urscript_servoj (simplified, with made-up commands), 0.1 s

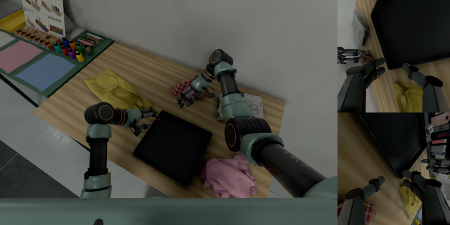R joints 43 -3 51 35 -111 -110, 553 -75 898, -32 55 -77, -39 66 64, 39, tips 0 -28 146, 12 27 147, -12 27 147. L joints -3 -6 115 32 -91 -55, 460 72 900, 30 -61 -73, -37 63 -68, 38, tips 0 28 146, 12 -27 147, -12 -27 147. Torso joints 751. Base. Head 0 57. Camera 123 0 1499, 54 0 -84, 0 -100 0
right: servoj([0.7479, -0.0608, 0.8967, 0.6044, -1.9350, -1.9180])
right: rq_move(177)
right: set_thumb([0.000, -0.028, 0.146])
right: set_index([0.012, 0.027, 0.147])
right: set_middle([-0.012, 0.027, 0.147])
left: servoj([-0.0523, -0.1024, 2.0122, 0.5670, -1.5908, -0.9587])
left: rq_move(179)
left: set_thumb([0.000, 0.028, 0.146])
left: set_index([0.012, -0.027, 0.147])
left: set_middle([-0.012, -0.027, 0.147])
set_torso([0.751])
set_base([0.000, 0.000, 0.0000])
set_head([-0.0014, 1.0018])

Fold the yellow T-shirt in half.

right: servoj([0.7380, -0.0617, 0.9182, 0.6045, -1.9440, -1.9124])
left: servoj([-0.0590, -0.1034, 2.0220, 0.5672, -1.5925, -0.9594])
left: rq_move(178)
set_base([0.000, 0.000, 0.0003])
